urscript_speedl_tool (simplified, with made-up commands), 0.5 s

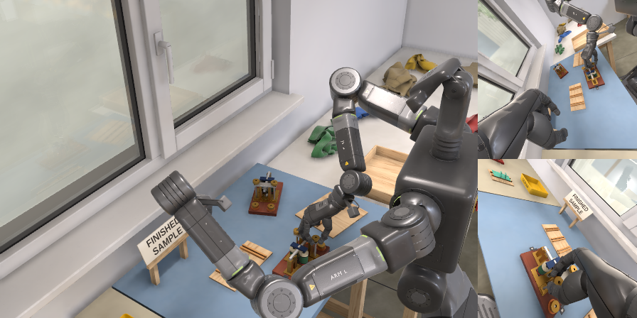R 193 1068 1190, -1 100 -2, -100 -1 4, 15, tips 20 33 124, 23 58 124, 8 67 127, -10 43 56, -22 42 51. L -114 824 952, 0 100 1, -25 1 -97, 17, tips 15 -24 124, 15 -69 126, 7 -43 74, -10 -40 66, -21 -40 59. Base. Camera 1167, -2 54 84, 100 4 0

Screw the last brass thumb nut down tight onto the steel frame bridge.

right: speedl(in_tool([-0.001, 0.002, 0.001, 0.00, -0.01, 1.88]), a=5)
right: rq_move(192)
right: set_thumb([-0.010, -0.026, 0.003])
right: set_index([0.002, 0.022, 0.003])
right: set_middle([0.001, 0.012, 0.002])
right: set_ring([0.000, -0.007, 0.015])
right: set_little([0.001, -0.004, 0.011])
left: speedl(in_tool([-0.004, 0.002, 0.002, 0.00, 0.00, 0.00]), a=5)
left: rq_move(210)
left: set_thumb([0.000, 0.000, 0.000])
left: set_index([0.000, 0.000, 0.000])
left: set_middle([0.000, 0.000, 0.000])
left: set_ring([0.000, 0.000, 0.000])
left: set_little([0.000, 0.000, 0.000])
set_base([0.000, 0.001, 0.002])
